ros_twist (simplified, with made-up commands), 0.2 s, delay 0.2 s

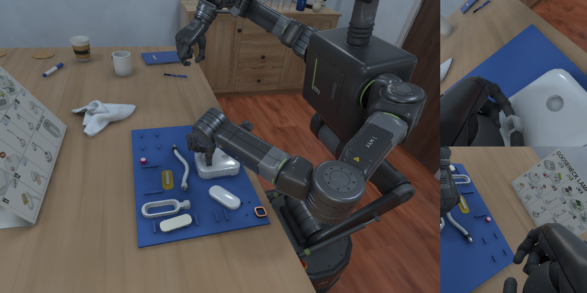R 498 -180 249, -1 1 -100, 85 53 0, 10, tips 18 29 106, 18 64 108, 6 44 74, -10 40 66, -22 39 59. L 495 48 43, -4 0 -100, 0 100 0, 10, tips 18 -29 107, 18 -63 109, 6 -45 63, -10 -42 56, -22 -41 51. Base. Camera 679 696 626, -26 -74 -62, -96 27 8

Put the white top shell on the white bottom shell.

right_twist: {linear: {x: 0.000, y: 0.000, z: 0.000}, angular: {x: 0.00, y: 0.00, z: 0.00}}
right_gripper: {position: 0.010}
right_thumb: {thumb_x: 0.000, thumb_y: 0.000, thumb_z: 0.000}
right_index: {index_x: 0.000, index_y: 0.000, index_z: 0.000}
right_middle: {middle_x: 0.000, middle_y: 0.000, middle_z: 0.000}
right_ring: {ring_x: 0.000, ring_y: 0.000, ring_z: 0.000}
right_little: {little_x: 0.000, little_y: 0.000, little_z: 0.000}
left_twist: {linear: {x: -0.057, y: -0.003, z: 0.002}, angular: {x: -0.02, y: -0.09, z: -0.05}}
left_gripper: {position: 0.019}
left_thumb: {thumb_x: -0.005, thumb_y: 0.019, thumb_z: 0.000}
left_index: {index_x: -0.003, index_y: -0.031, index_z: 0.000}
left_middle: {middle_x: 0.000, middle_y: 0.000, middle_z: 0.010}
left_ring: {ring_x: 0.001, ring_y: -0.002, ring_z: 0.005}
left_little: {little_x: -0.002, little_y: 0.005, little_z: 0.005}
cmd_vel: {linear: {x: 0.000, y: 0.000}, angular: {z: 0.00}}
